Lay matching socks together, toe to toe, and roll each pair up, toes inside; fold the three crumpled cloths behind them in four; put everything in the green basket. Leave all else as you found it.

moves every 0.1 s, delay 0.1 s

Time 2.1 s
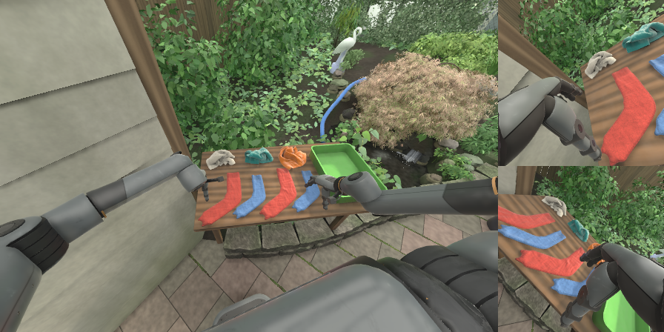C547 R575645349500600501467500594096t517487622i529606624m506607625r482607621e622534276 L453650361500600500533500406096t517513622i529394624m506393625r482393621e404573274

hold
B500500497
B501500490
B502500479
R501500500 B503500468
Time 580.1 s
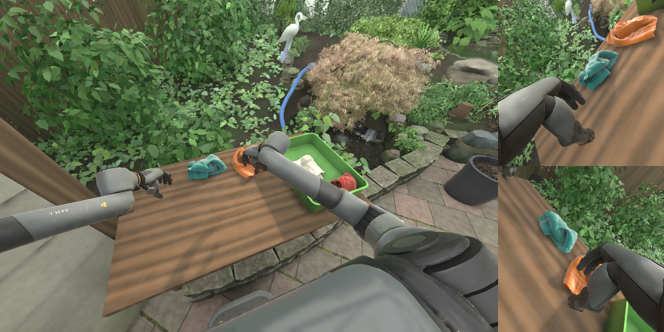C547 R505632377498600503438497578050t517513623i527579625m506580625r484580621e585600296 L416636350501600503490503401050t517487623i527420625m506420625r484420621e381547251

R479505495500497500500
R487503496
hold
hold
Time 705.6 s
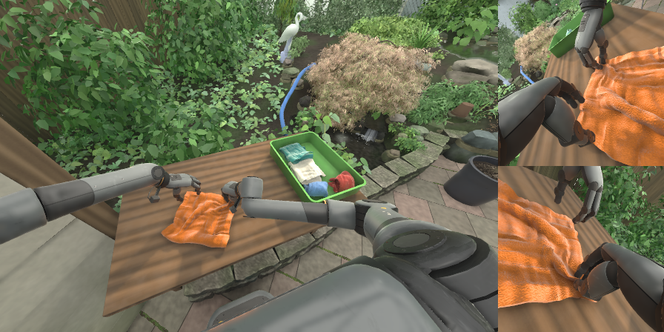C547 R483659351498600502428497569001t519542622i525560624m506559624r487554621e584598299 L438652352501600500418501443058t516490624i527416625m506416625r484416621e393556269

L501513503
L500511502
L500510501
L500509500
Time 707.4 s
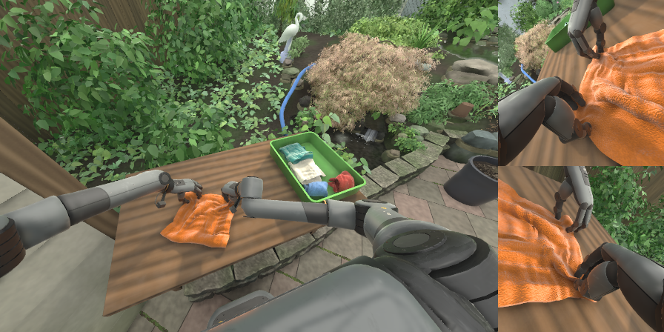C547 R483659351498600502428497569001t519542622i525560624m506559624r487554621e584598299 L438662354501600500419501441029t518470621i526428624m506423623r485422621e396564271

Lt500500501i500504500m500505501r501508500
Lt499507503i500500501m500501501r500503500
L499502499500500500500t499512503i500496502m500499501r500498500
Lt499515502i501493501m500496500r500495500
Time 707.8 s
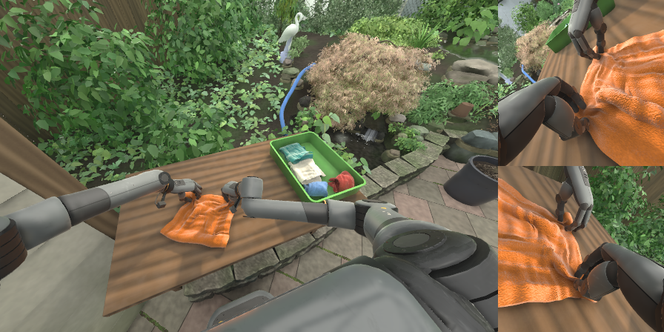C547 R483659351498600502428497569001t519542622i525560624m506559624r487554621e584598299 L438662354502600501419502441021t518467622i525432624m506428624r485429621e396565270

L499502499t499512502i500495501m500499501r500498500
L499502499500500500500t499510501i500496500m500499500
Lt500503501i500501500m500502501r500503500
L499503499500500499500t500497500m500499500r501506500
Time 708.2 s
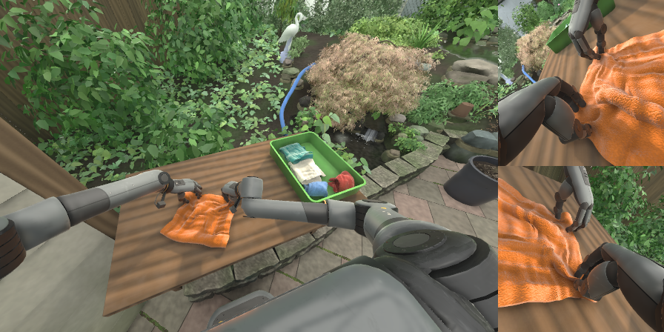C547 R483659351498600502428497569001t519542622i525560624m506559624r487554621e584598299 L438661354503600501419503442035t517478623i526427625m506427624r485426621e396565270

Lt501490499i500505500m500502500
Lt501481496i499509499m500504499
L499503499501500499500t502474493i499514497m500507498
Lt502478493i499513497m500508498r500503500
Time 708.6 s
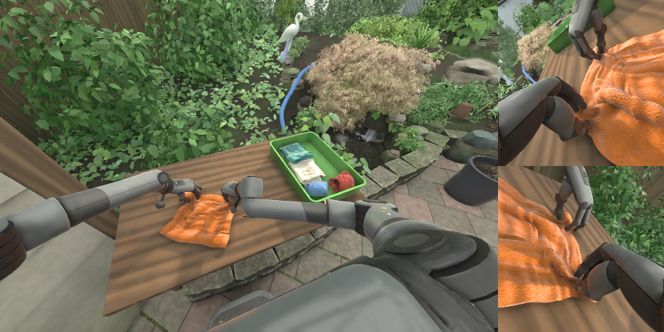C547 R483659351498600502428497569001t519542622i525560624m506559624r487554621e584598300 L438662354504600502419504442019t517467622i525433624m506429624r486432621e396565270

Li499510497m500507499r500504500
Lt501492497i499508498m500506499r500505500
Lt501492497r500504500
Lt501491496i499510497m500504499r500504500
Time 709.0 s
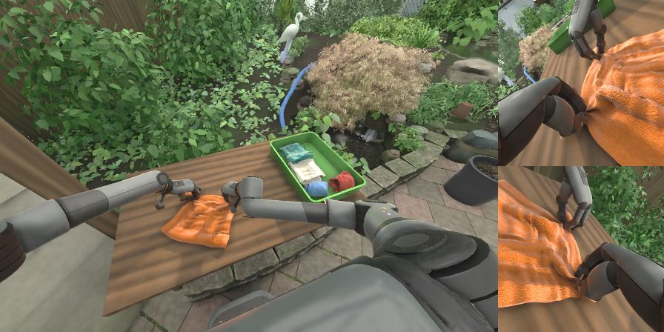C547 R483659351498600502428497569001t519542622i525560624m506559624r487554621e584598299 L438662354504600503419505442001t518455619i525439623m506437623r486436621e396566269

Lt501491497
Lt501494498i499508498m500503500r500503500
Lt501496499i499506498m500502500
Lt501500500i500505499m500501500r500502500
Lt500503502i500503500m500500501
Lt500505502i500501500
Lt501499500i500504499m500501500
L499502499500500500500t501494498i500506498m500502499r500501500
Lt502487495i499510497m500505499
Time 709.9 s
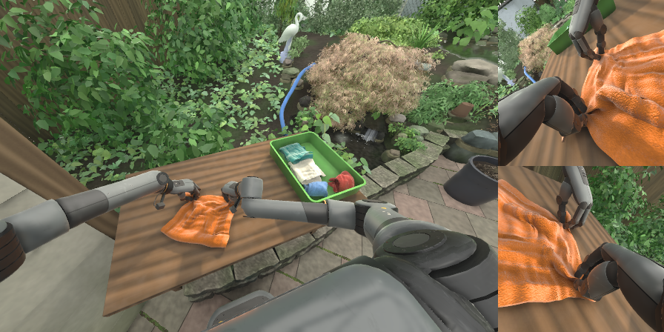C547 R483659351498600502428497569001t519542622i525560624m506559624r487554621e584598299 L438662354504600503419505442001t517457620i525441623m506439623r486442621e396566269

Lt502485494i499511497m500505499
Li499511496r500501500
Lt503485494i499511496m500505498r500502500
Li499511496m500506498
Li499511496r500502500
Lt502486494m500507498
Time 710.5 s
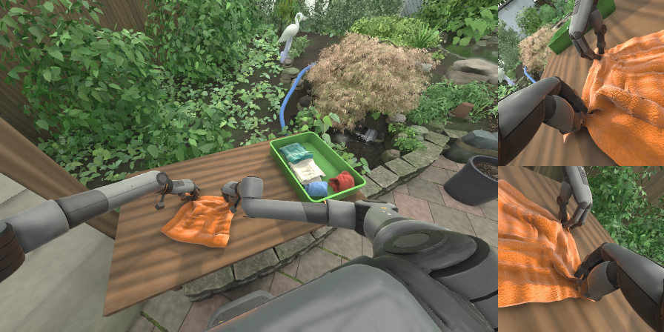C547 R483659351498600502428497569001t519542622i525560624m506559624r487554621e584598299 L438662354504600503419505442000t518452620i524444623m506440624r487444621e395566269

Lt502487494i499511496
Lr500501500
Lt502487494m500508497
Lr500502500
hold
Lt502486493i499511495
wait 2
R500499500 L499500499e500496502
R500497501 L500498499499499501500
R500495501500499500500 L500495500
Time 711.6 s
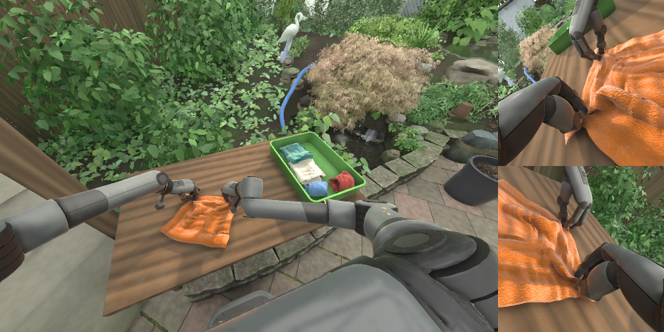C547 R483659351498600502428497569001t519542622i525560624m506559624r487554621e584598299 L438661353505600503419505441000t517452620i524445623m506440624r487446621e395565269

R500494500499499500500 L501492500499499501500
R500493500499499499500 L501490500499499501500i499511496
R500492501m500493497 L501489499499499501500
R500490501500498499500 L500488498499497501500
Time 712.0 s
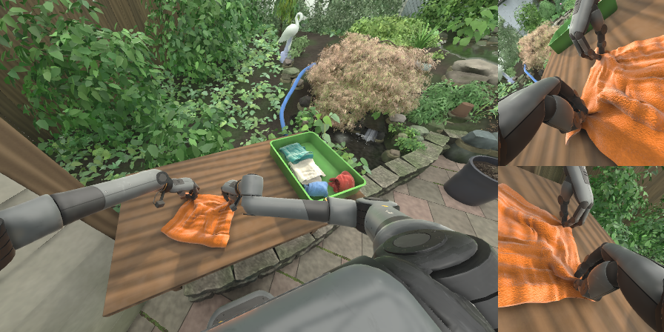C547 R483657351498600501427498568001t519542622i525560624m506559624r487554621e585596301 L438658353503600501420503440000t517452620i524445623m506441624r487447621e395561270

R500488502 L500487498500496501500
R501487503499497500500 L500486496500495501500
R501486503499496500500 L500484495499494500500
R500484503500496499500 L500483495499493500500e498471501
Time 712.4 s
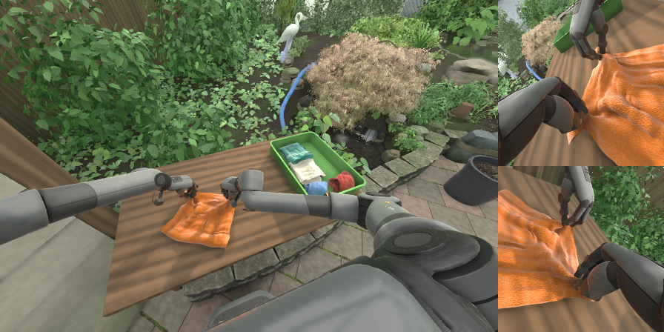C547 R483652352499600501425499566001t519542622i525560624m506559624r487554621e586593303 L438653352501600501423501436000t517452620i524445624m506441624r487447621e393554269

R501485503500497499500 L500485495499493501500e500470503
R501487503499497500500 L500487496500494501500e502474502
R501490502e503491507 L500490497500495500500e502480502
R500494501500499500500 L500494499
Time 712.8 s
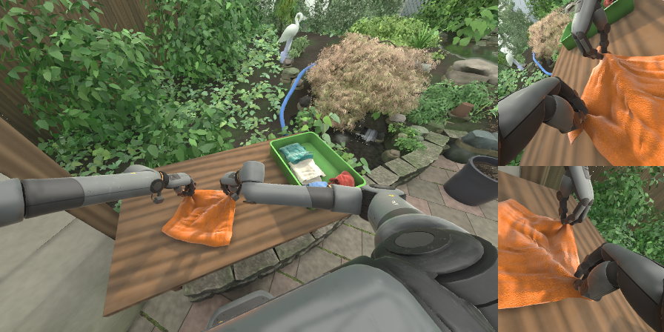C547 R483646353500600500422500562001t519542622i525560624m506559624r487554621e587589306 L438646350501600500430500428000t517452620i524445624m506441624r487447621e393542270

L500498499
hold
L500500500
hold
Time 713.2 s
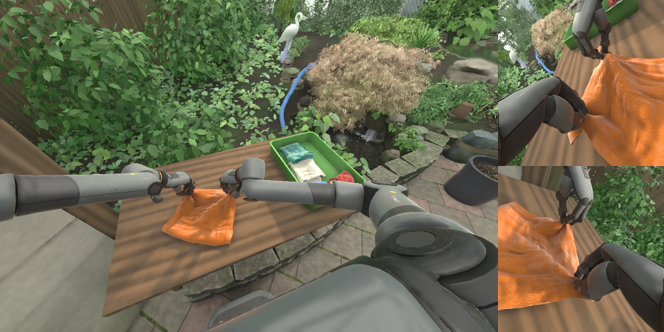C547 R483644353500600500421500561001t519542622i525560624m506559624r487554621e587587307 L438645350501600500432501427000t517452620i524445624m506441624r487447621e393539270

R501500500
R501496501500499500500 L500496499500498500500
R500491501500498500500 L500491497500497500500e500489499
R500487502500498500500 L501486496500496500500e496490494
R500484502500498500500 L501484495500495500500e492493489
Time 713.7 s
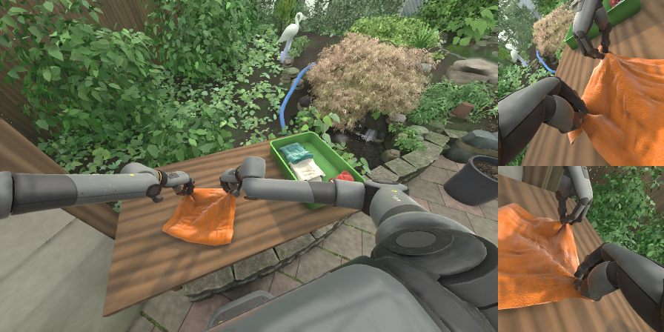C547 R484643354500600500420500560001t519542622i525560624m506559624r487554621e588586307 L438643349501600500434500425000t517452620i524445624m506441624r487447621e393537270

R499481502500497500500 L501482494500494500500e488499484
R500480502500496500500 L500480494500493500500e486502481
R500478503500496499500 L500479495500493500500
R500478503500497499500 L501478495500494500500
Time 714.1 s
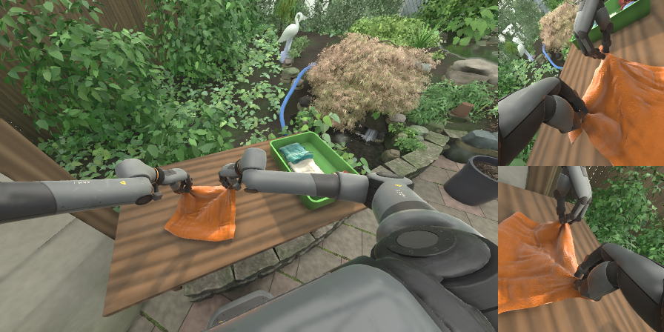C547 R484635354500600500418500557001t519542622i525560624m506559624r487554621e589582310 L438635347501600500440500420000t517452620i524445624m506440624r487447621e388536264

R500479502500497500500 L501479495500494500500
R500480502500497500500 L501480496500495500500
R500480503500498500500 L501481496500495500500
R500481503500498500500 L501481497500495500500
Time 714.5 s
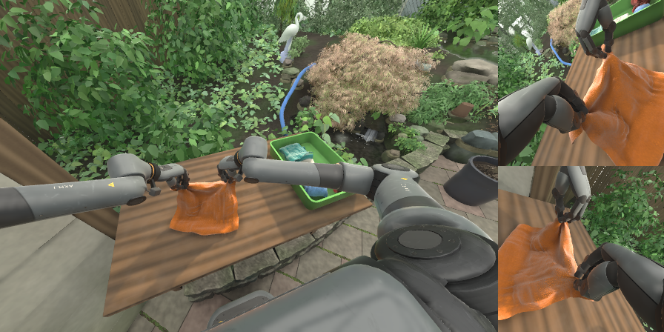C547 R483626356500600500415500553001t519542622i525560624m506559624r487554621e589577313 L439626345501600500448500415000t517452620i524445624m506440624r487447621e385534258

R500481502499497500500 L501481498499496500500
R500480502 L501480498499496500500
R500481502500498500500 L501480498500496500500
R500481502500498500500 L501481498500496500500
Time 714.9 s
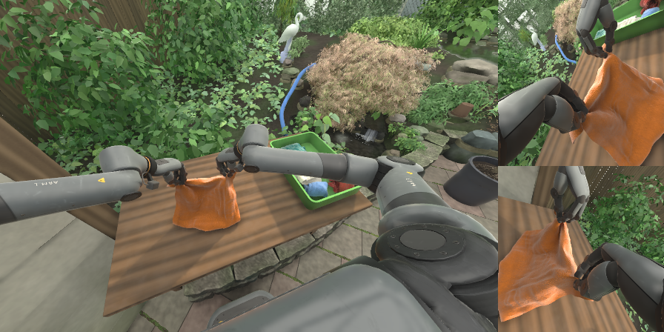C547 R483618357500600500414500550001t519542622i525560624m506559624r487554621e590573314 L439618344500600499454500411000t516452620i524445624m506440624r487447621e384531254

R500481501500498500500 L500482498500496500500
R500482501500498500500 L500482498500497500500
R500483502 L500482499500497500500
R500483502500499500500 L501483500
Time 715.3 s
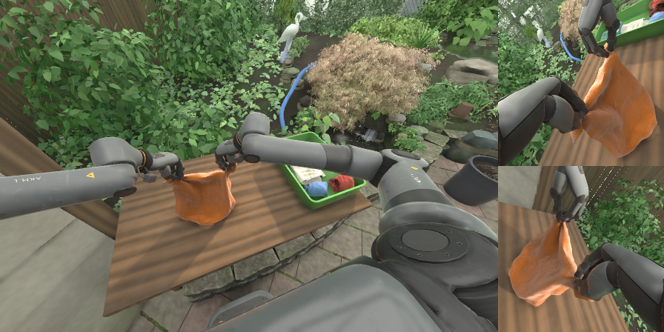C547 R483609357500600500412500548001t519542622i525560624m506559624r487554621e590569316 L439610343501600500459500409000t516452620i524445624m506441624r487447621e383527251

R500483502 L500484500500498500500e502489497
R499483502500499500500 L500483500500498500500
R499484501 L500484500
R499484502500499500500 L500484500500499500500
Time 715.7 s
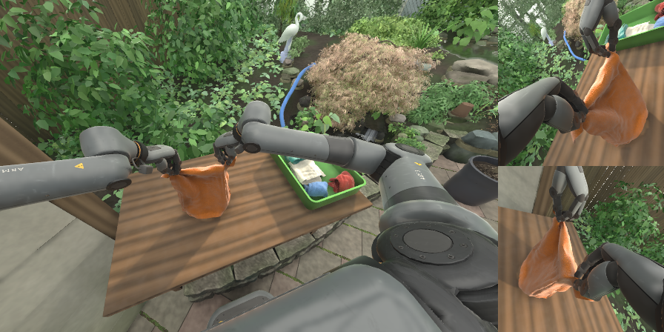C547 R483602358500600500411500546001t519542622i525560624m506559624r487554621e589566317 L439602343501600500462500407000t516452620i524445624m506441624r487447621e383523249

R499484502 L499484501500499500500
R500484502 L499484502
R500486501 L500485502500499500500
R500487501 L500486501
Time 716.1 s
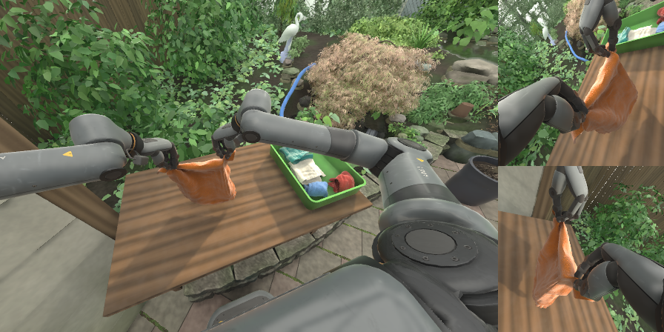C547 R483595359500600500411500546001t519542622i525560624m506559624r487554621e588563319 L439596344501600500463500407000t516452620i524445624m506441624r487447621e384520248

R500488501500499500500 L499489500
R500491501 L499491501500499500500
R500495501 L500495501
hold
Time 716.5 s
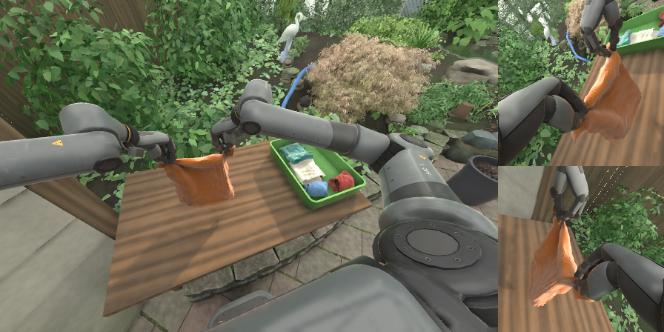C547 R483590360500600500411500545001t519542622i525560624m506559624r487554621e588561320 L439591344501600500464500407000t516452620i524445624m506441624r487447621e384519247

hold
hold
hold
hold
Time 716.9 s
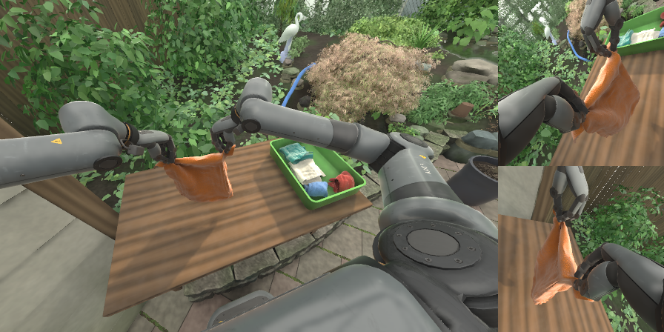C547 R483590360500600500411500545001t519542622i525560624m506559624r487554621e588561320 L439590344501600500465500406000t516452620i524445624m506441624r487447621e384519247

hold
L500499500
hold
hold
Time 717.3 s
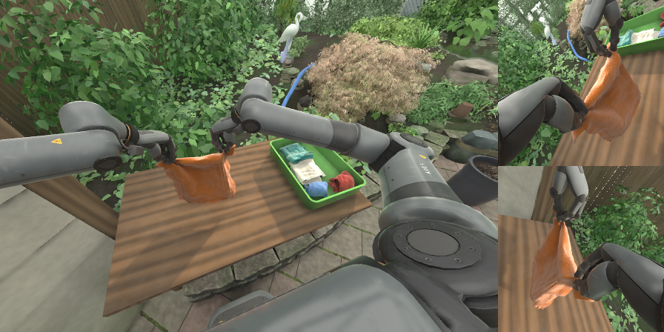C547 R483590360500600500411500545001t519542622i525560624m506559624r487554621e588561320 L439590344501600500465500406000t516452620i524445624m506441624r487447621e384519247

hold
hold
hold
hold
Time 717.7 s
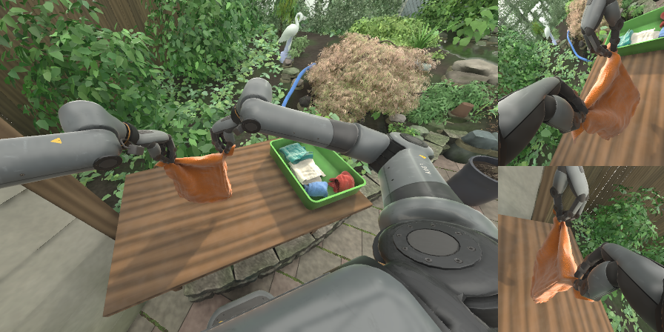C547 R483590360500600500411500545001t519542622i525560624m506559624r487554621e588561320 L439590344501600500465500406000t516452620i524445624m506441624r487447621e384519247

hold
hold
hold
hold
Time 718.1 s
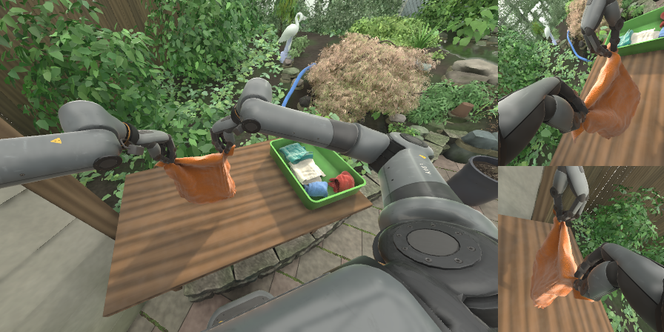C547 R483590360500600500411500545001t519542622i525560624m506559624r487554621e588561320 L439590344501600500465500406000t516452620i524445624m506441624r487447621e384519247

hold
hold
hold
hold
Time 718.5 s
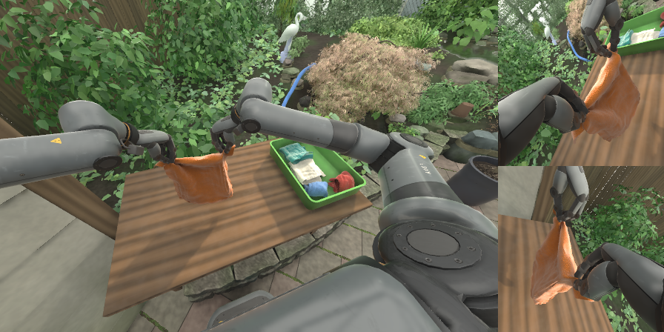C547 R483590360500600500411500545001t519542622i525560624m506559624r487554621e588561320 L439590344501600500465500406000t516452620i524445624m506441624r487447621e384519247

hold
hold
hold
hold
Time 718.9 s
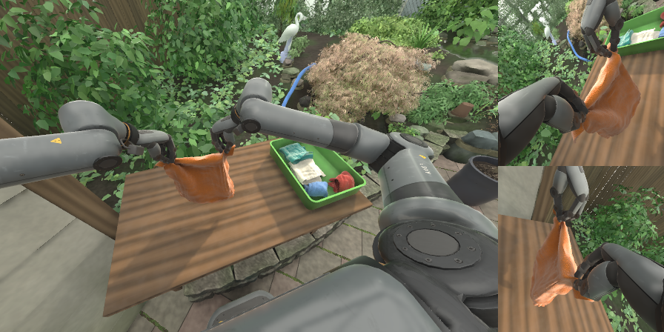C547 R483590360500600500411500545001t519542622i525560624m506559624r487554621e588561320 L439590344501600500465500406000t516452620i524445624m506441624r487447621e384519247

hold
hold
hold
hold
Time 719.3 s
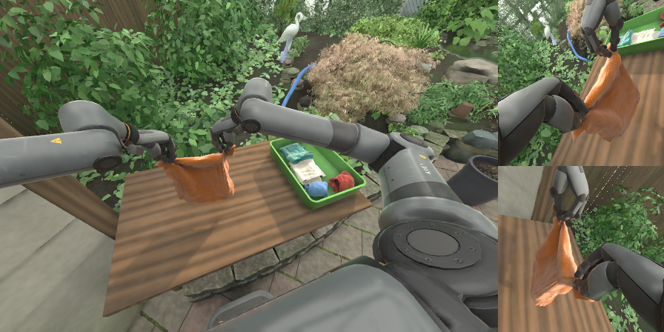C547 R483590360500600500411500545001t519542622i525560624m506559624r487554621e588561320 L439590344501600500465500406000t516452620i524445624m506441624r487447621e384519247

hold
hold
hold
hold
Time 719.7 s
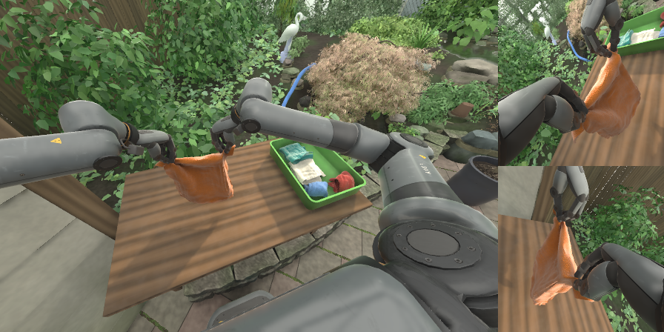C547 R483590360500600500411500545001t519542622i525560624m506559624r487554621e588561320 L439590344501600500465500406000t516452620i524445624m506441624r487447621e384519247

hold
hold
hold
hold
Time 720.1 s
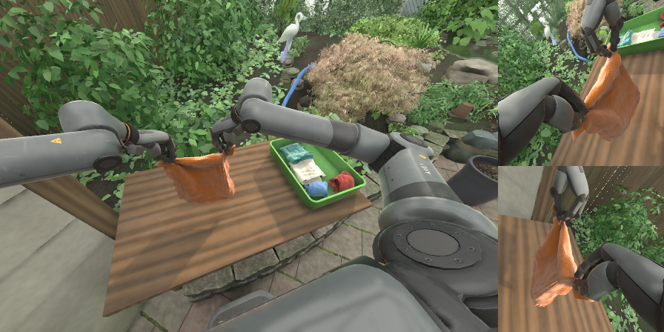C547 R483590360500600500411500545001t519542622i525560624m506559624r487554621e588561320 L439590344501600500465500406000t516452620i524445624m506441624r487447621e384519247

hold
hold
hold
hold
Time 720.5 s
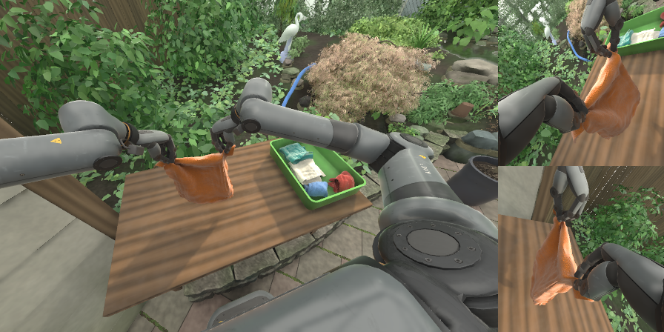C547 R483590360500600500411500545001t519542622i525560624m506559624r487554621e588561320 L439590344501600500465500406000t516452620i524445624m506441624r487447621e384519247

hold
hold
hold
hold
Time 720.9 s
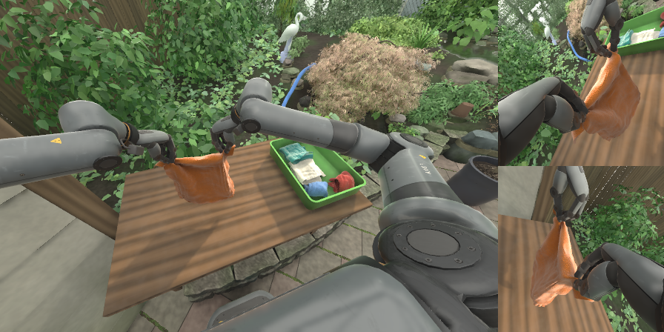C547 R483590360500600500411500545001t519542622i525560624m506559624r487554621e588561320 L439590344501600500465500406000t516452620i524445624m506441624r487447621e384519247

R498500504 L499502504
R496501509 L497505509
R495502513 L496507513
R494503515 L494507516
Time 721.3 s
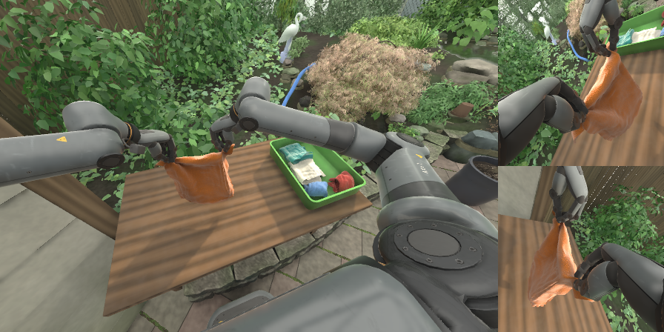C547 R482590362500600500411500545001t519542622i525560624m506559624r487554621e586562321 L438591347501600500465500406000t516452620i524445624m506441624r487447621e384519249

R494502517 L494508517
R494502518 L494509518e506502514
R494503519 L494509518
R493504519 L494509519
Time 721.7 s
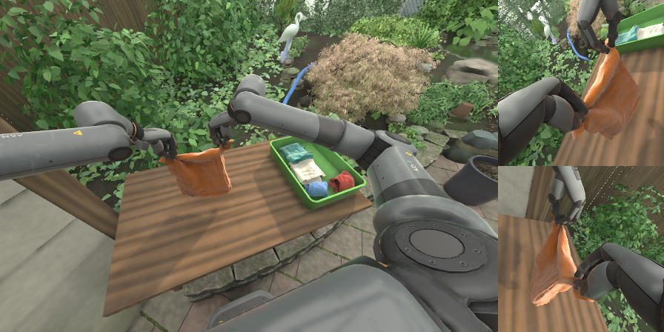C547 R479591370500600499411500545001t519542622i525560624m506559624r487554621e582562323 L435595355501600500465500406000t516452620i524445624m506441624r487447621e386521254

R494503518 L493510518
R494504517e489497505 L493510517
R494504516 L494509516
R494505516 L495509516
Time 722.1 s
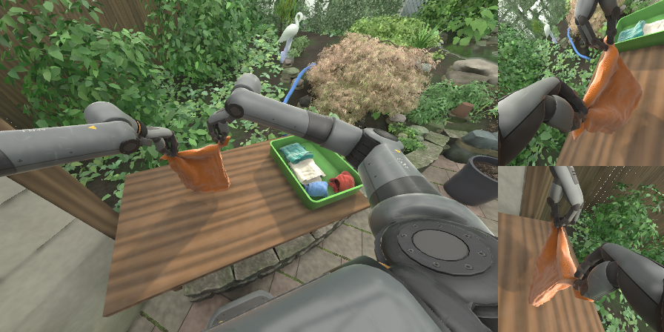C547 R476593378500600499411500545001t519542622i525560624m506559624r487554621e576562325 L432600362501600499465500406000t516452620i524445624m506441624r487447621e389523260

R494507517 L495510517
R494509517 L494511517
R495510516 L494511516
R495510514 L495511514
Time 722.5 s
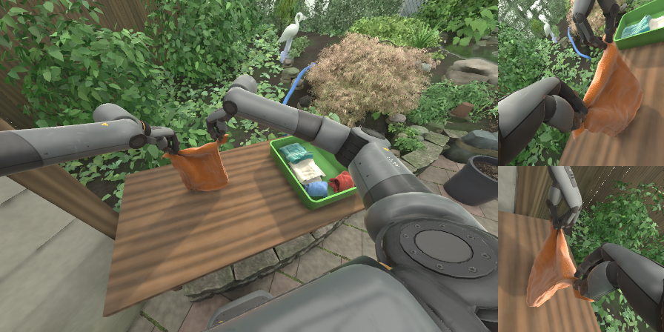C547 R474597385500600499411500545001t519542622i525560624m506559624r487554621e571562327 L430604370501600500465500406000t516452620i524445624m506441624r487447621e392528266

R496509510 L496511510
R498509506 L498510505e504504506
R500509499 L500509499e502501503
R503510493 L503508494
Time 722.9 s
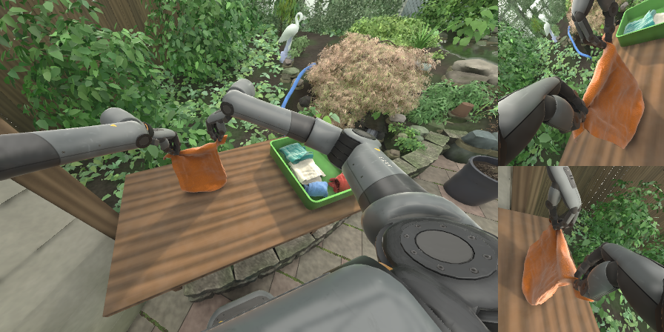C547 R472601389500600499411500545001t519542622i525560624m506559624r487554621e567564327 L429609373501600500465500406000t516452620i524445624m506441624r487447621e394531270

R505510488 L504509487
R506510484 L505509483
R506509481 L506509482
R507509481 L507508482
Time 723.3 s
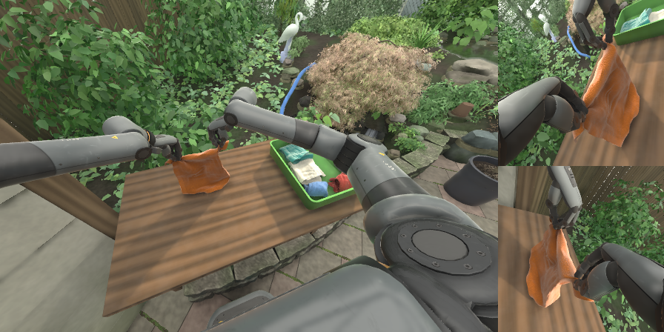C547 R474605383500600500411500545001t519542622i525560624m506559624r487554621e571566326 L430613368500600500465500406000t516452620i524445624m506441624r487447621e392531268

R506509483 L506508483
R506509484 L506508484
R505508484 L505507484
R506507484 L505506484
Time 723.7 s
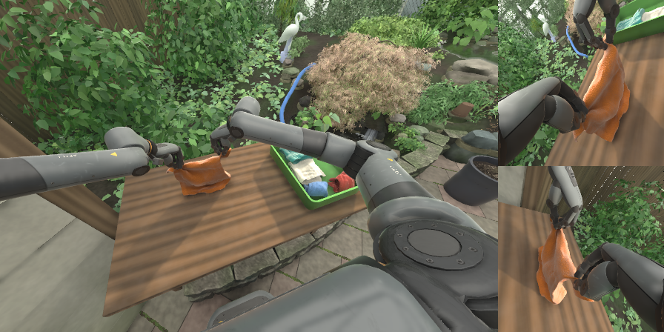C547 R477609376500600500411500545001t519542622i525560624m506559624r487554621e577569323 L433616361501600500465500406000t516452620i524445624m506441624r487447621e389531264

R506507483 L505506484e495500492
R506508483 L506506484
R506508483 L506506483
R506508483 L506507483
